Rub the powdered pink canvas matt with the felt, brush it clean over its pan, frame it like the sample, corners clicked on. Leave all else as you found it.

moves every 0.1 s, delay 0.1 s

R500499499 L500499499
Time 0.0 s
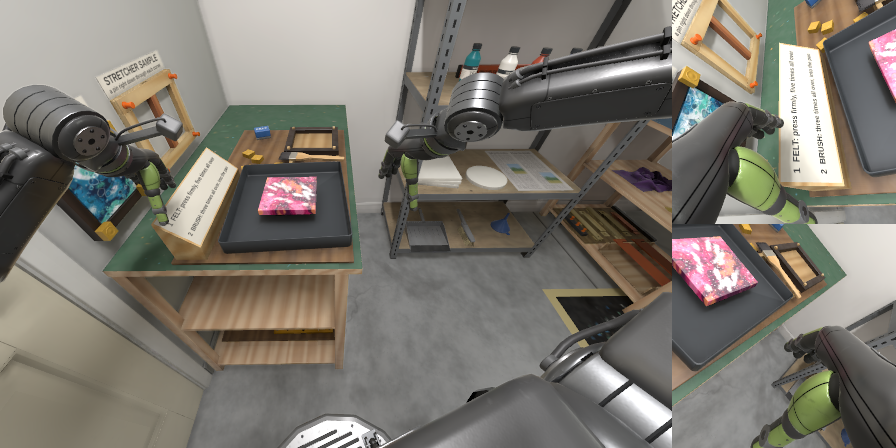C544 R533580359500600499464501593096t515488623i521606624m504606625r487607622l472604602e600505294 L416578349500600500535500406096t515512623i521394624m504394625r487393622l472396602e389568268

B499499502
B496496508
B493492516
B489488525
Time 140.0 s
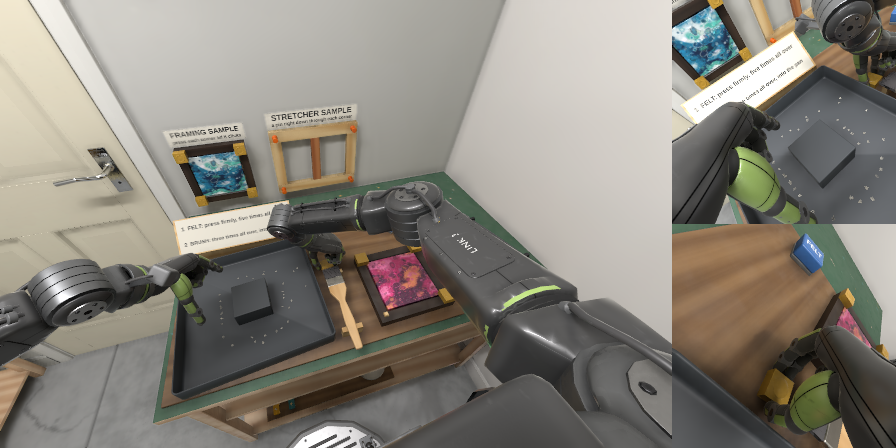C544 R493650362504599485587504549031t515522624i524568626m506569625r490540567l479539560e535571330 L436616319530595500502500400072t516512623i515394624m506456574r490460567l479461560e373570235

Rt502523495i498490497m500489497r500500497l500500498
Rt504535488i498485495m500484494l500500497
R501498499t504538485i498482494m499483493r500500497
R501492499m499482492r500500497l501500497
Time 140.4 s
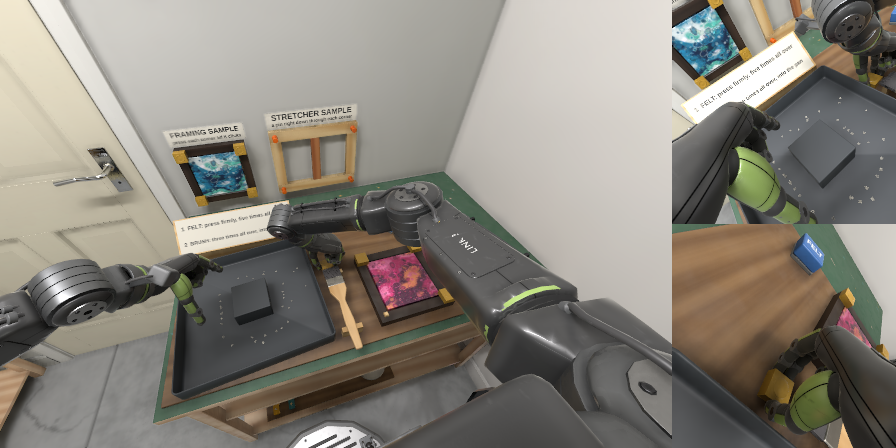C544 R493650362504599485587504549027t515525624i524567626m506567625r490540563l479539557e535571330 L436616319530595500502500400072t516512623i515394624m506456574r490460567l479461560e373570235

R501484500r500500497
R502473499i497481494r500500497l501501498
R503464498r500500497l500501498
R511463490500501500500e518478506
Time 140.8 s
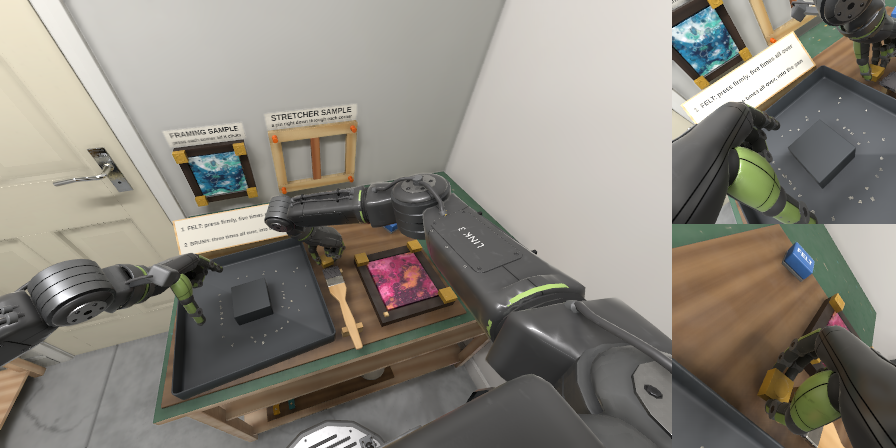C544 R493639361504599485587504549027t515526624i524567626m506567625r490540560l479540554e538566332 L436616319530595500502500400072t516512623i515394624m506456574r490460567l479461560e373570235

R520470479500503500500r500501497l500500498e525472506
R529482471500504500500e527473505
R533493466500505500500l500501498e528480503
R535499464499505500500e531490500 Le500498502
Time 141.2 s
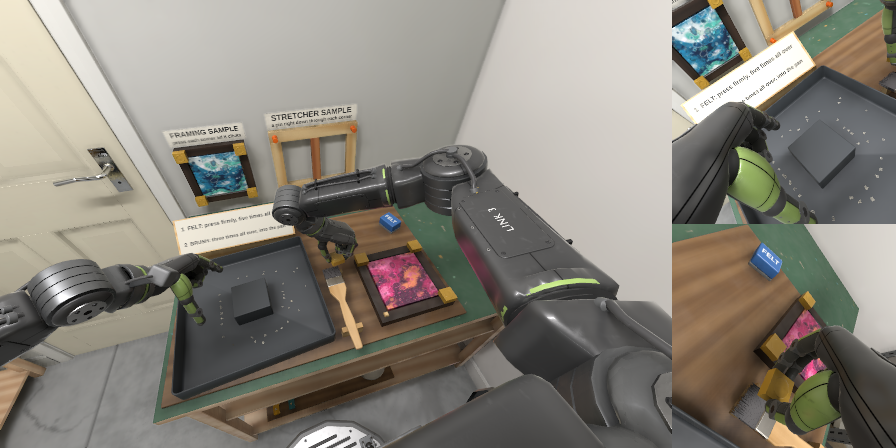C544 R506630348503599486590504543027t515526624i524567626m506567625r490541557l479540552e550553334 L436615319530595500502500400072t516512623i515394624m506456574r490460567l479461560e373569235

R536500464499505499500r499501499e532496499
R535499465500505500500
R536502464499505499500
R535499465500505500500m500481492r500501499l500501499
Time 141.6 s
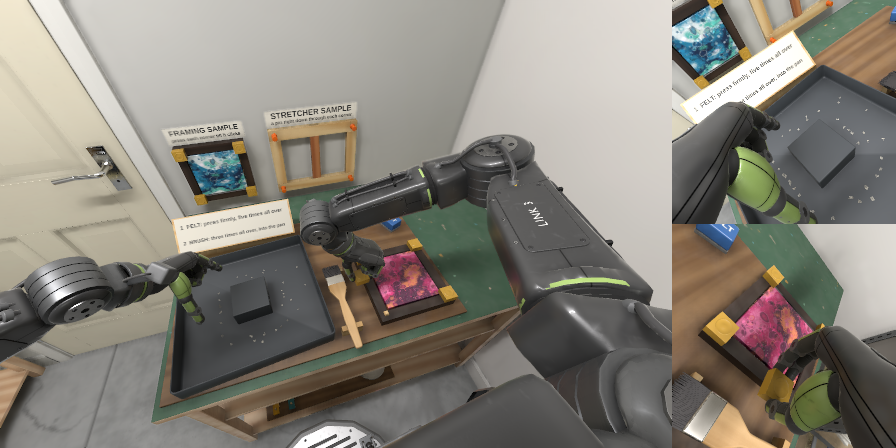C544 R519630335502599485593504537027t515526624i524567626m506567625r490541557l478541551e564553333 L436614319530595500502500400072t516512623i515394624m506456574r490460567l479461560e372568235

R533502466500505500500
R526510473499504499500
R518518482499503499500e514517495
R509519491e508519496
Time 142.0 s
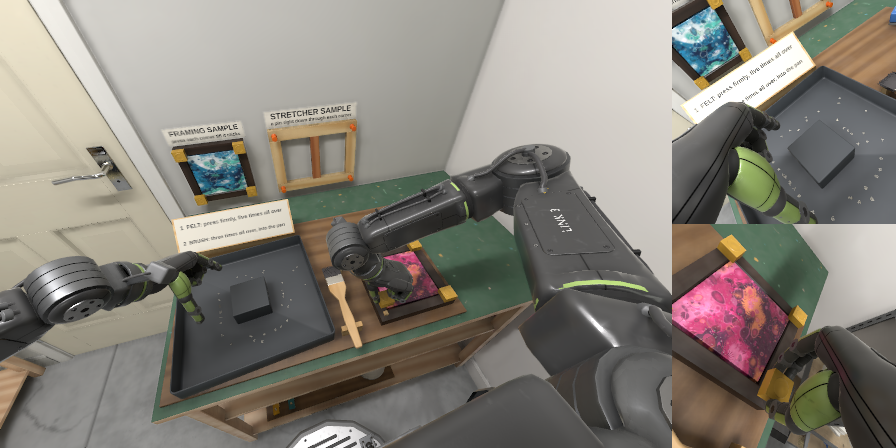C544 R531636323501599485595504531027t515526624i524567626m507567625r490542556l478542551e574558330 L436615320530595500502500400072t516512623i515394624m506456574r490460567l479461560e372569235

R503516497e501511499
R501509499e498506500
R500502499
hold
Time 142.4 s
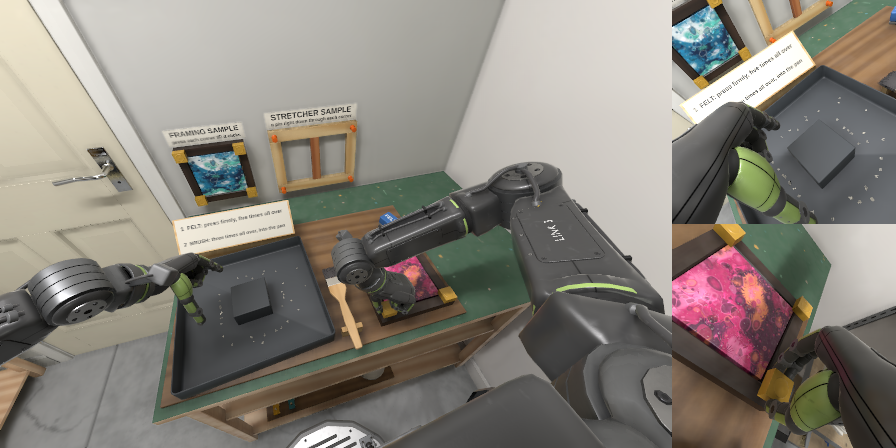C544 R531640323501599485595504531027t515526624i524567626m507567625r490542556l478542551e575562330 L436616320530595500502500400072t516512623i515394624m506456574r490460567l479461560e372569235

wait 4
R500499499
hold
R500499499
hold
hold
R500502498499500498500
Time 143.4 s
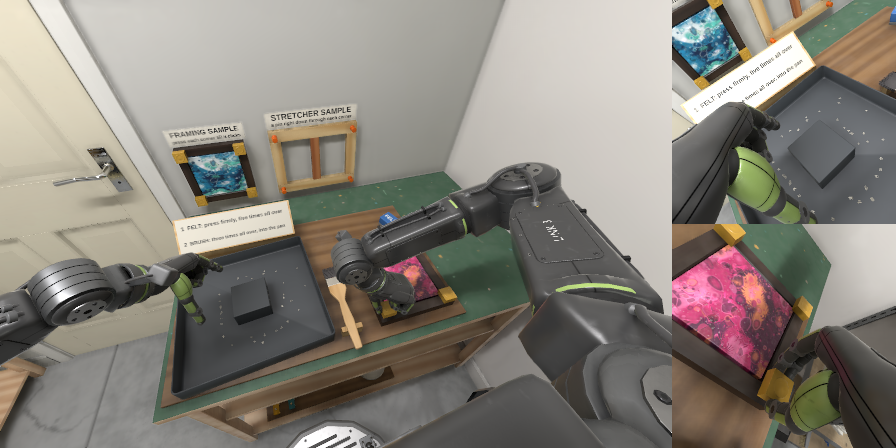C544 R531640323501599485595504531027t515526624i524567626m507567625r490542556l478542551e574562330 L436616320530595500502500400072t516512623i515394624m506456574r490460567l479461560e372569235

R499505497499500497500e493509501
R499506498e495512499
R500506499500500499500e498506500
R501509499
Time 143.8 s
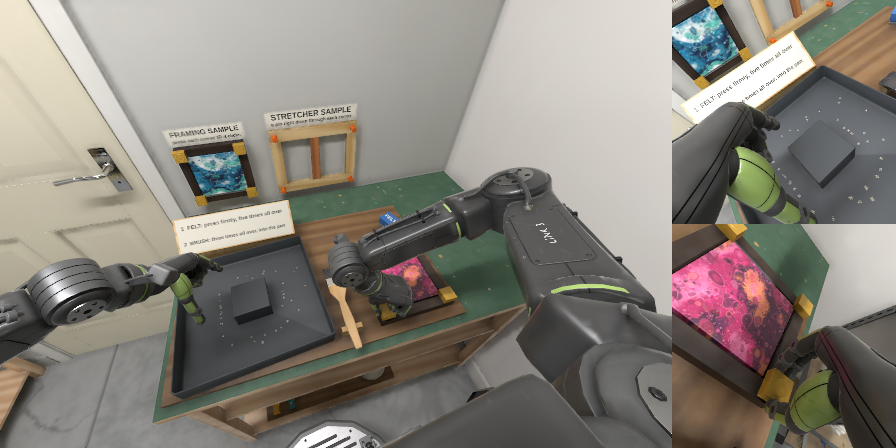C544 R531643322504599483595501531027t515526624i524567626m507567625r490542556l478542551e572565330 L436616320530595500502500400072t516512623i515394624m506456574r490460567l479461560e372569235

R501512499
R501513499
R501517499
R501520499
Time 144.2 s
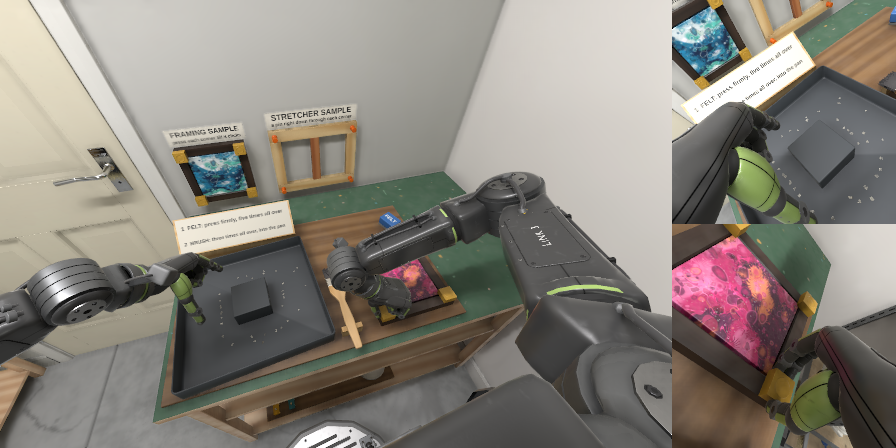C544 R531645323505599485595500531026t513525624i523566625m507567625r490542556l478542551e572567331 L436615320530595501502500400072t516512623i515394624m506456574r490460567l479461560e373569236

R501522499
hold
R501501502500500500500
hold
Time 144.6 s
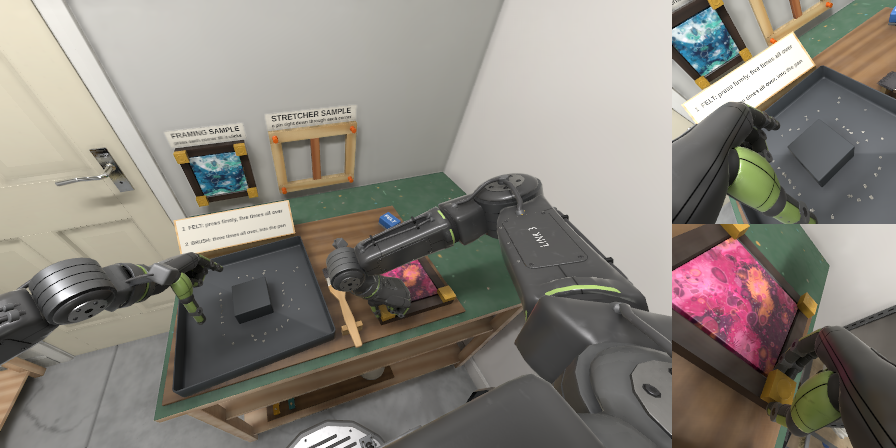C544 R531645324506599485595498531027t513524624i523565625m507566625r490542556l478542551e571566331 L436616320530595500502500400072t516512623i515394624m506456574r490460567l479461560e373569237

hold
hold
R501502500500500501500
R501501500
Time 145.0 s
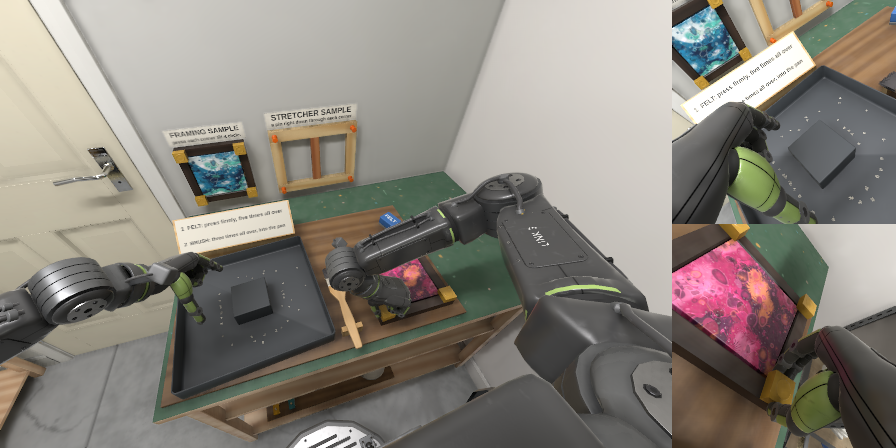C544 R531645324506599485595498531026t512524624i523565625m507566625r490542556l478542551e571567331 L436615320530595500502500400072t516512623i515394624m506456574r490460567l479461560e372569236

R501501500
R501500499
R501499499
R501499499t505530490i498488496m499487495r500501500
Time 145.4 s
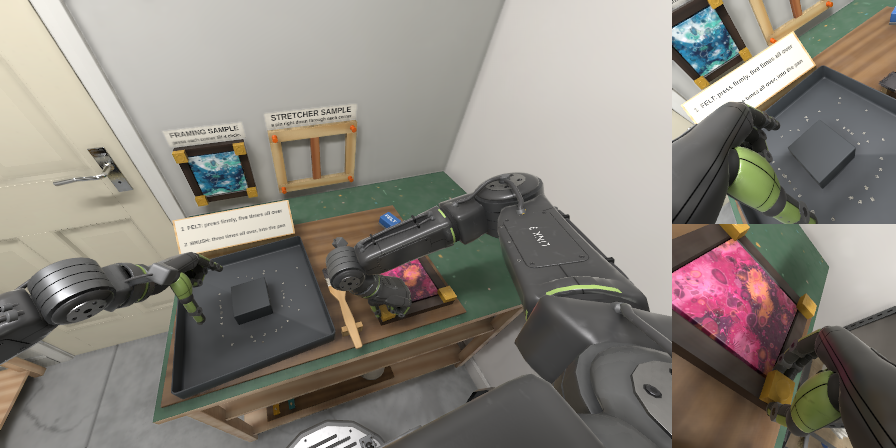C544 R531644323506599485595499531027t513524624i523565625m507566625r490542556l478542551e571566330 L436616320530595500502500400072t516512623i515394624m506456574r490460567l479461560e372569235

R501499499t501510498i499496499m500495499
Rt499499500i500501500m500501500r500499500
R501498499t499497500i500503500m500503500r500499500
R500497499t499496500i500505500m500505500
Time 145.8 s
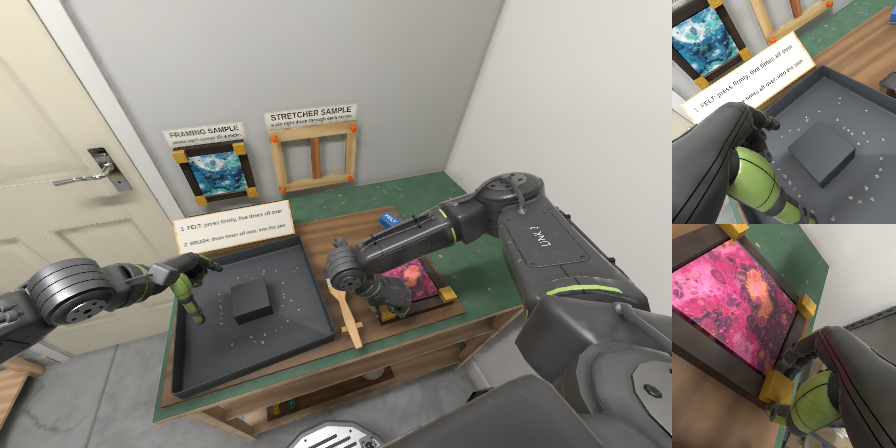C544 R531644323506599485595499531030t513522625i523567625m507567625r490542556l478542551e572566330 L436616320530595500502500400072t516512623i515394624m506456574r490460567l479461560e372569235

R500491499t501494500i500508500m500508500r500499504l500498504
R500485499t502497500i500506500m500506500l500499503
R500489499t502499500m499503500r500499507l501498506
Rt502502500l501499502
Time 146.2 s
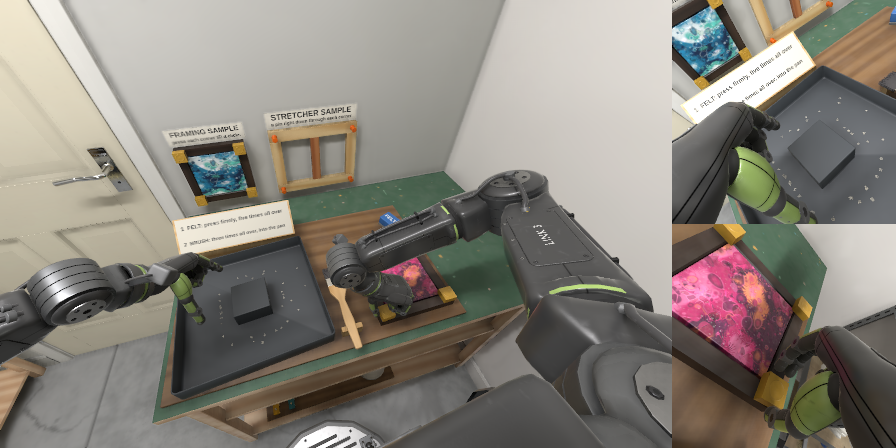C544 R531640323506599485595499531042t514517624i523574625m507575625r490541560l478541554e572564330 L436615320530595500502500400072t516512623i515394624m506456574r490460567l479461560e372569235

R500499499r500500504l500500502
Rr500500502l500500502
R501499499t500506500i500495500m500494500r500500503l500499504
R501499499501496501500t500512500i500489500m500488500
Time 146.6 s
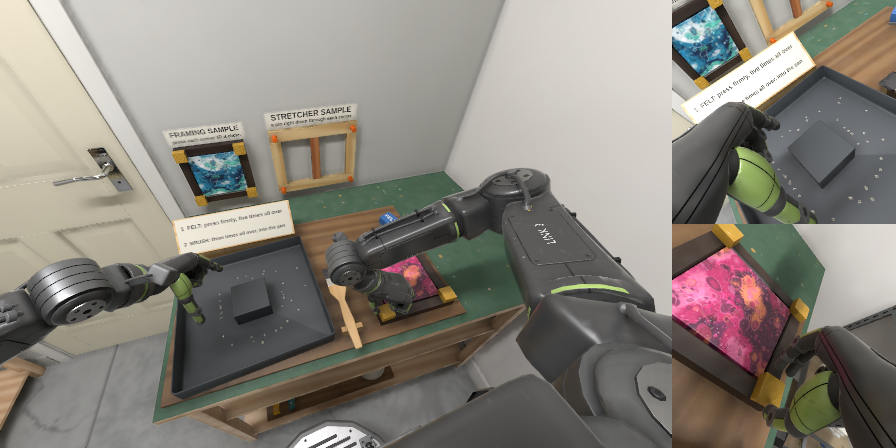C544 R531640323506599485595499532035t515522624i523572625m506572625r490540565l478539559e572564330 L436616320530595500502500400072t516512623i515394624m506456574r490460567l479461560e372569235

R501499499503493502500t500512500i501489500m500488500
R501499498504492503500t500511500i500489500m500489500
R501499498504491503500t501508498i500496499m500496499r500500499l501500499
R501499499504491503500t500502500i500496500m500497500r500500499l501500500
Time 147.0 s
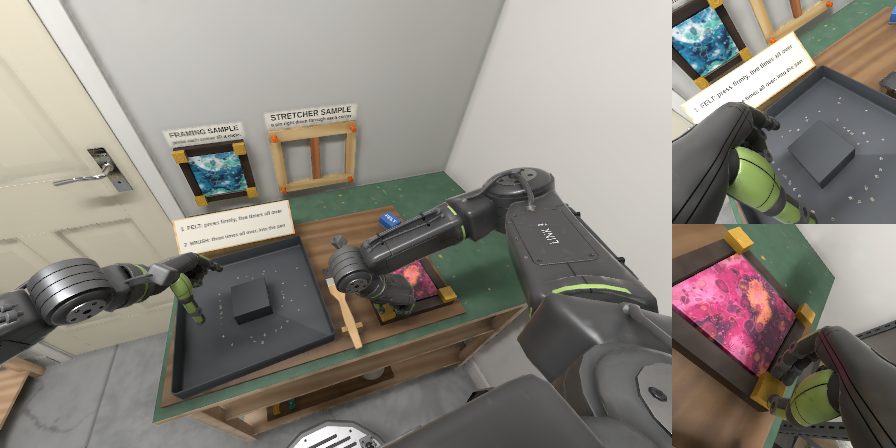C544 R531640323503600491590501544010t516535624i523560625m506560625r490540566l479539559e574564330 L436615320530595500502500400072t516512623i515394624m506456574r490460567l479461560e372569235

R501499499504492503500t501508497i499495498m500495498l500501499
R501500498503492502500t502518493i498490497m500490496r500500497l500501498
R501500498503491502500t500503499i500499499m500498499r499500500l500501500
R501499499504491503500t500507498i500497500m500497499r500500498l500500499
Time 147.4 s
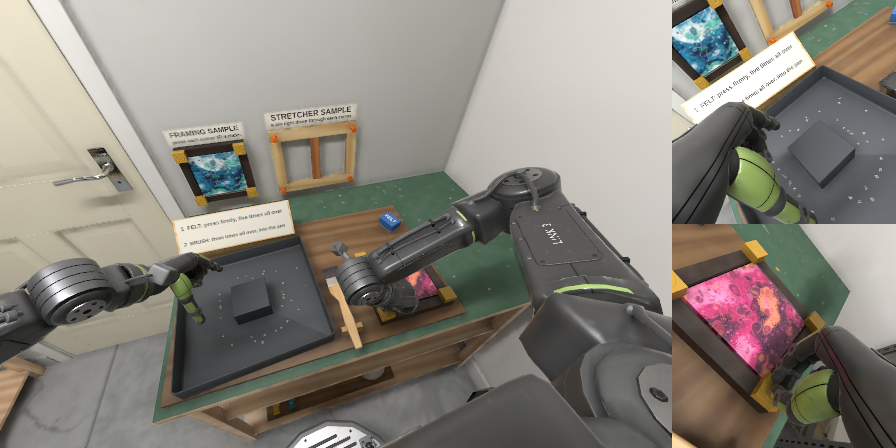C544 R531640323501600495584502554000t516544620i522555623m506553622r490540564l479540558e576563329 L436616320530595500502500400072t516512623i515394624m506456574r490460567l479461560e372569235

R501499499504492502500t499492503i501504501m500504502r500500501l500500501
R501502499502495501500t500501500i500499500m500499500r500500499l500500499
R500505499t499491503i501503501m500504502r500500502l500500501
R501508500
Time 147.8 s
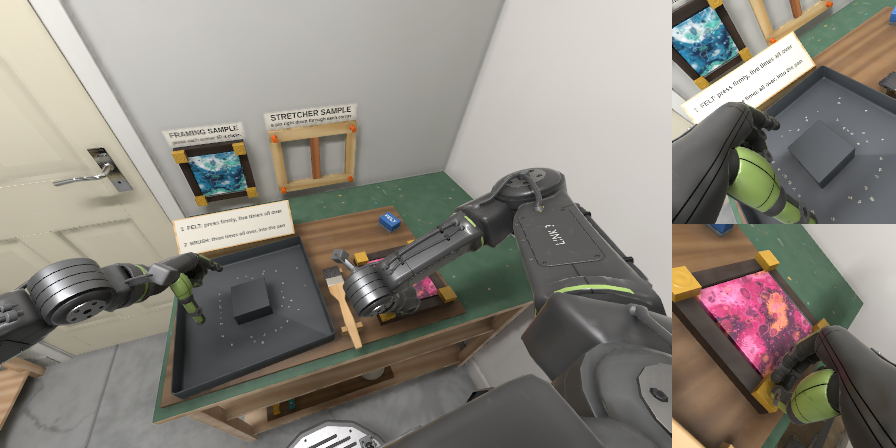C544 R531641323499600499579502561000t516541622i523556624m506555624r490540564l478540558e577564329 L436615320530595500502500400072t516512623i515394624m506456574r490460567l479461560e372569235

R500512499i501503502m500504502
R500516499t499493502i501504502
R501520498t500492503i501505503m500505503
R501521499t500491503i501506503
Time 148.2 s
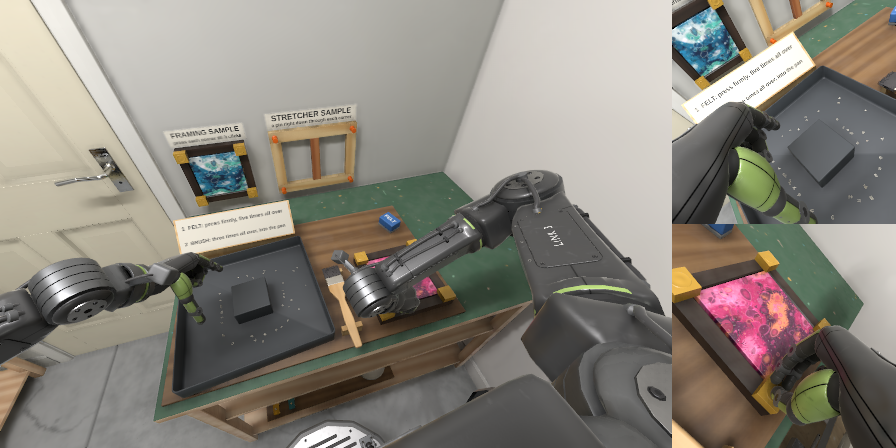C544 R531641325499600501580500561000t515540623i523555624m506556624r490540566l478540559e577565330 L436615320530595501502500400072t516512623i515394624m506456574r490460567l479461560e372569237

R501501502500500500500t500489503i502508503m501507503
Rt500488503i502509503
R501503503t500493501
Rt500499500i500503500m500501500
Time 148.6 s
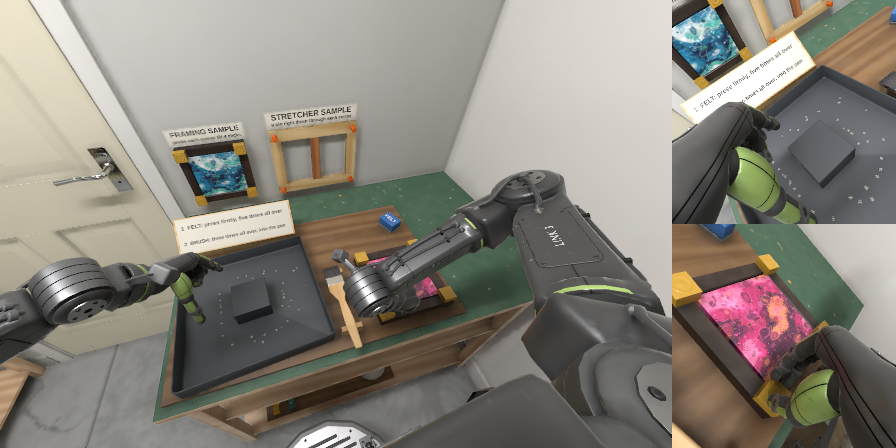C544 R531641324499600501579500561013t514532625i524559626m507561626r490540566l478540559e577564328 L436616320530595500502500400072t516512623i515394624m506456574r490460567l479461560e372569235

Rt501500500
Rt501501500
R501502499
R501500499t502501500i501501500m500499500
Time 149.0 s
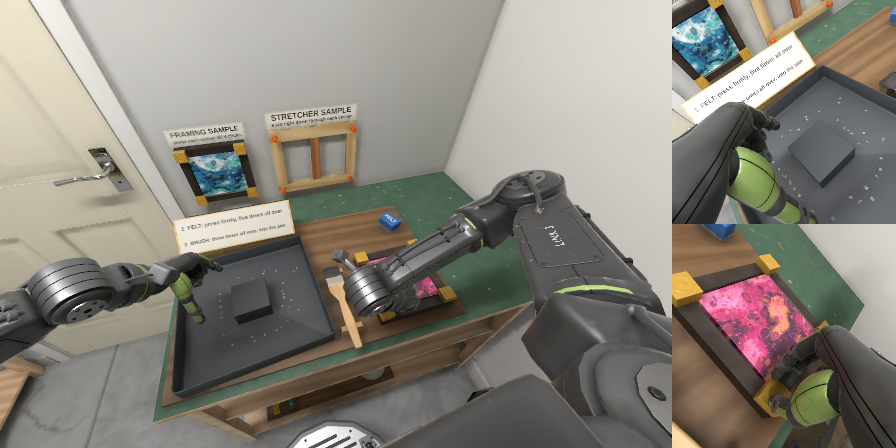C544 R531641324499600501579501561014t514532625i524561626m506561626r490540566l478540559e578564329 L436616320530595500502500400072t516512623i515394624m506456574r490460567l479461560e372569236

Rt502502500
R501498499t502495500i500506500m500506500
R501491499t502481500i499517500m500519500
R501482499t501469499i499524500m500526500
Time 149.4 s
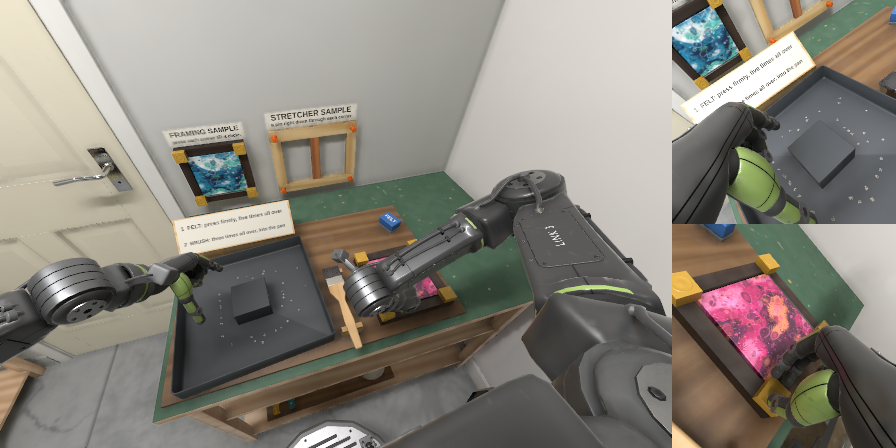C544 R531638324499600501580501561035t516522625i524572626m507572626r490540566l478540559e578564328 L436616320530595500502500400072t516512623i515394624m506456574r490460567l479461560e372569235

R500469499t499476499i500522499m500523499
R500459499t499488499i500513499m500512499e504477500
R499455499e503467501 Le500500500
R499457499e500459501
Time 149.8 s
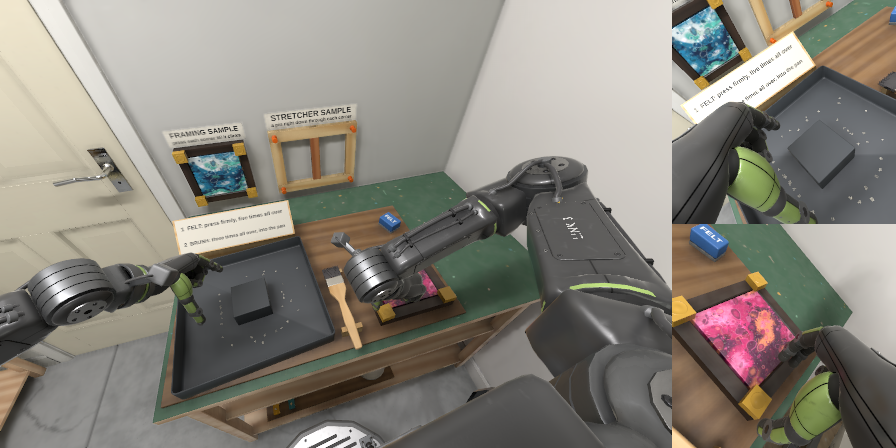C544 R531621324499600501580500561070t515504624i524589625m507589625r490540566l478540559e580554328 L436616320530595500502500400072t516512623i515394624m506456574r490460567l479461560e372569235

R500467499e500462500
R500478499e499471499
R500490499e498485499
R500497499
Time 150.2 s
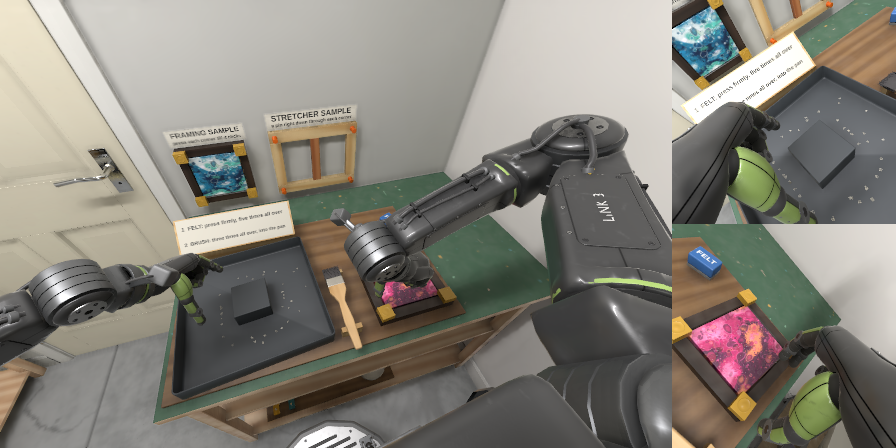C544 R531613324499600501580500560070t515504624i524589625m507589625r490540566l478540559e579541328 L436615320530595500502500400072t516512623i515394624m506456574r490460567l479461560e372569235

hold
hold
hold
R500500499500500501500
hold
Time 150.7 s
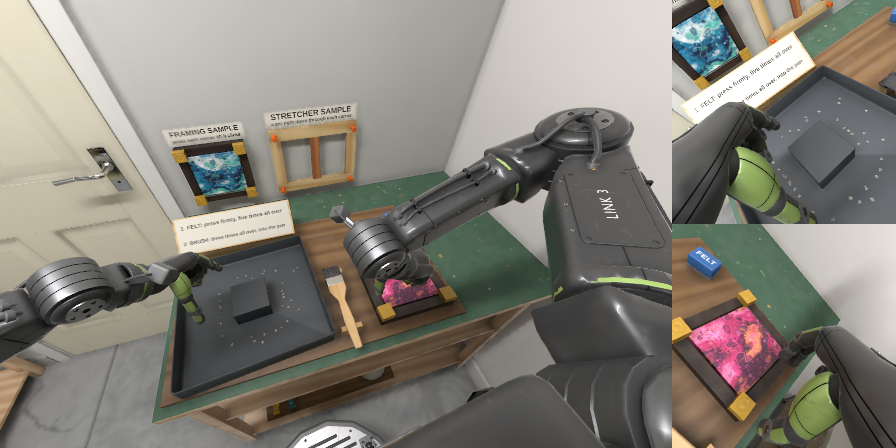C544 R531613324499600501580501560070t515504624i524589625m507589625r490540566l478540559e579541328 L436615320530595500502500400072t516512623i515394624m506456574r490460567l479461560e372569235

hold
hold
hold
hold
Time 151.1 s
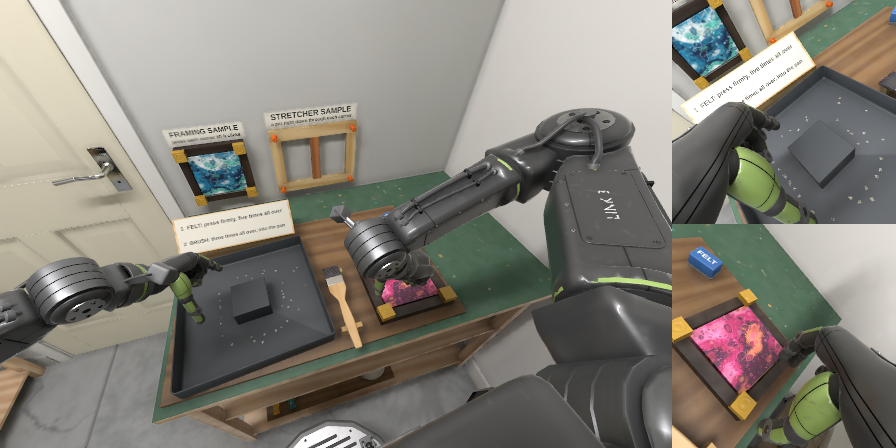C544 R531613324498600501580501560070t515504624i524589625m507589625r490540566l478540559e579541328 L436615320530595500502500400072t516512623i515394624m506456574r490460567l479461560e372569235

hold
hold
hold
hold
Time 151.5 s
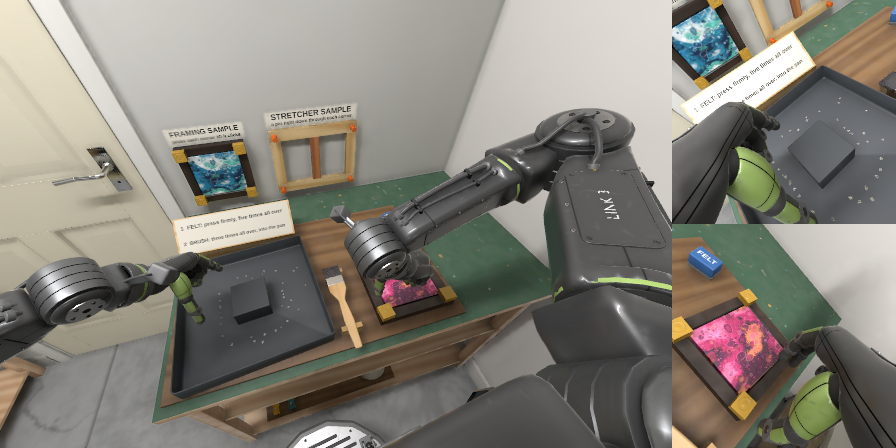C544 R531613324498600501580501560070t515504624i524589625m507589625r490540566l478540559e579541328 L436615320530595500502500400072t516512623i515394624m506456574r490460567l479461560e372569235

done
